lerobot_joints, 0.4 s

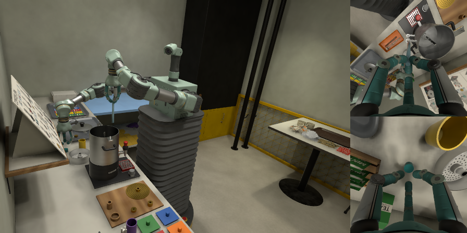R joints 77 38 -94 61 -120 88 97, 599 -346 832, 0 -1 -100, 16 99 -1, 21, tips 0 -19 146, 16 9 146, -16 9 146. L joints 105 0 -71 92 -127 139 123, 393 -77 1181, 0 1 -100, 20 98 1, 7, tips 0 10 146, 10 -6 146, -11 -6 146. Torso joints 397. Base. Camera 909 1035 1573, -63 -69 -35, -77 63 12
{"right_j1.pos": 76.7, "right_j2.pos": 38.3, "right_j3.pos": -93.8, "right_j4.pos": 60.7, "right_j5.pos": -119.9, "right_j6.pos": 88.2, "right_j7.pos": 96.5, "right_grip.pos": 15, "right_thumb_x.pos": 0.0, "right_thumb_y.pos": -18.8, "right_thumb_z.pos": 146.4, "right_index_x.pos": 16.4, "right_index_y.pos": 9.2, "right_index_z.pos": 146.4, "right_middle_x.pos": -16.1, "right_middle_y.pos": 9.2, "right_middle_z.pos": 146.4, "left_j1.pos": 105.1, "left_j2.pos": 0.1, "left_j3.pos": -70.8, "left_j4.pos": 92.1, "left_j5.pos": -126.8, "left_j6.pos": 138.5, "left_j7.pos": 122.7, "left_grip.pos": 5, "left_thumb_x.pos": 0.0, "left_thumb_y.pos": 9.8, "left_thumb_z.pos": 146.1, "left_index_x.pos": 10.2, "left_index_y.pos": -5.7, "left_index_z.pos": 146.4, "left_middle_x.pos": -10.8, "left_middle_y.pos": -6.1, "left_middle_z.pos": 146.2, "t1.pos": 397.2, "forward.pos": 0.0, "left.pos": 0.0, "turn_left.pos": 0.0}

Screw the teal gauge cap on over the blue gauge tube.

{"right_j1.pos": 76.7, "right_j2.pos": 38.4, "right_j3.pos": -93.8, "right_j4.pos": 60.8, "right_j5.pos": -119.9, "right_j6.pos": 88.2, "right_j7.pos": 96.6, "right_grip.pos": 15, "right_thumb_x.pos": 0.0, "right_thumb_y.pos": -18.6, "right_thumb_z.pos": 146.6, "right_index_x.pos": 15.9, "right_index_y.pos": 8.7, "right_index_z.pos": 146.3, "right_middle_x.pos": -15.5, "right_middle_y.pos": 8.7, "right_middle_z.pos": 146.3, "left_j1.pos": 102.5, "left_j2.pos": -0.2, "left_j3.pos": -71.1, "left_j4.pos": 94.1, "left_j5.pos": -127.9, "left_j6.pos": 137.1, "left_j7.pos": 125.0, "left_grip.pos": 0, "left_thumb_x.pos": 0.0, "left_thumb_y.pos": 1.3, "left_thumb_z.pos": 141.7, "left_index_x.pos": -1.6, "left_index_y.pos": 0.7, "left_index_z.pos": 139.4, "left_middle_x.pos": 0.9, "left_middle_y.pos": 0.3, "left_middle_z.pos": 139.6, "t1.pos": 397.2, "forward.pos": 0.0, "left.pos": -0.1, "turn_left.pos": 0.0}
